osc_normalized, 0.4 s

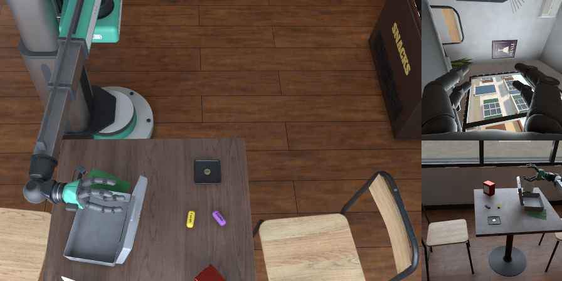R 213 -934 305, 97 -16 16, -16 3 99, 82, tips 18 -49 146, 18 49 146, -18 49 146, -18 -49 147. Camera 419 -1543 1612, 5 52 -85, 100 -4 4

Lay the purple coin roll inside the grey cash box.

[0.423, 0.244, 0.046, -0.200, -0.012, -0.145, 0.23, 0.000, 0.067, -0.003, 0.000, -0.100, -0.006, 0.000, -0.100, -0.006, 0.000, 0.096, -0.009]
